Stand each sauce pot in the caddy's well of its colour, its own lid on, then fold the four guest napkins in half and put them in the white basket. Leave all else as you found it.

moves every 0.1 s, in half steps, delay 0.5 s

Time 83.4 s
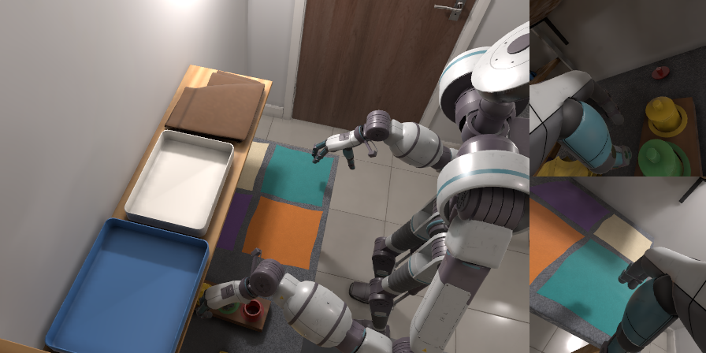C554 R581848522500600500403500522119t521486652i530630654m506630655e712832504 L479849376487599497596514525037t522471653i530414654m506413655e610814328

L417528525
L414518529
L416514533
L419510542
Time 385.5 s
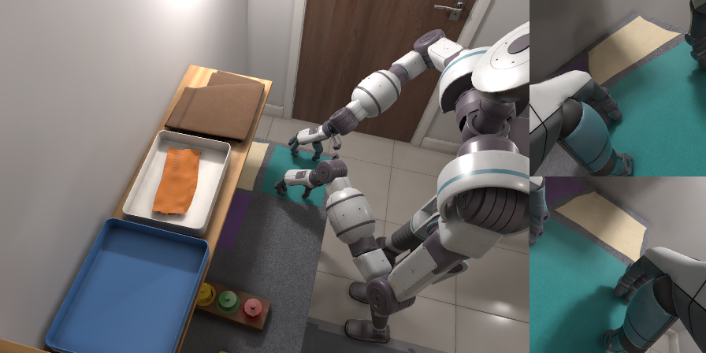C554 R556871547498600499403499526060t521518653i530598655m506598654e670778606 L544872500500600502596500474060t521482653i530402655m506402654e612837387

Ri500495500m500495500 Lt501494500i500506500m500505500
Rt501505500i500495500m500495500 Li500506500m500505500
Rt501506500i500495500m500495500 Lt501494500i500506500m500505500
Ri500495500m500495500 L496506500t501493500i500506500m500505500
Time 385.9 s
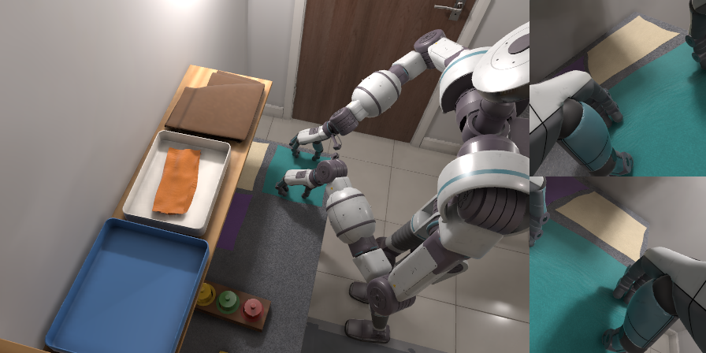C554 R557871547499600499404499526053t521519653i530592655m506593654e671778607 L544872500500600502596500473052t520480653i530409655m506407654e612837387

Rt501502500i500495500m500495500 Lt501492500i500506500m500505500
Ri500495500m500495500 Li500506500m500505500
Ri500495500m500495500 Lt501491499i500506500m500505500
Ri500495500m500495500 Lt500490499i500507500m500505500
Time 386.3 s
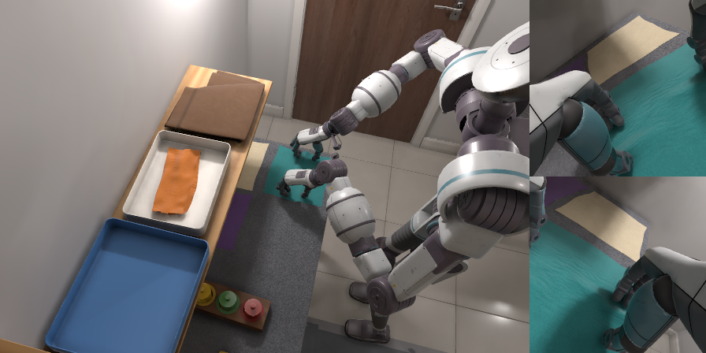C554 R557871547499600499404499526046t521520653i530586655m506587654e671778607 L545872500501600502596500473044t520479654i530417655m506413655e612837387

Ri500495500m500495500 Li500507500m500505500
Ri500495500m500495500 Lt500493500i500507500m500505500
Ri500495500m500495500 Lt500493500i500508499m500505500
Ri500495500m500495500 Lt500493500i500508499m500505500
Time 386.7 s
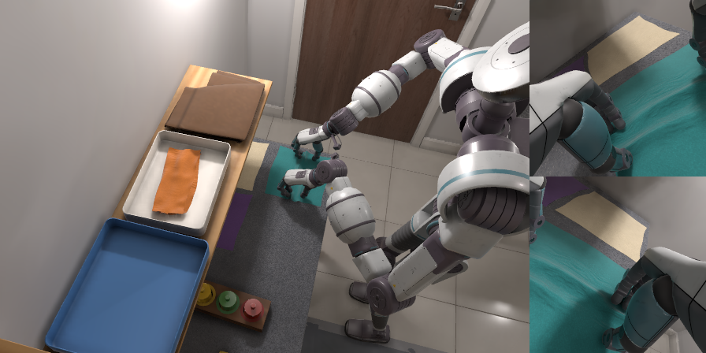C554 R557871547499600499404499526041t521520653i530580655m506581654e671778607 L544872500501600502596500474035t521476654i530423655m506419655e612837387

Ri500494500m500495500 Lt500491500i500507499m500505500
Ri500494500m500495500 Lt500491499m500505500
Ri500494500m500495500 Lt500490499m500505500
Ri500494500m500495500 Lt500489499m500505500
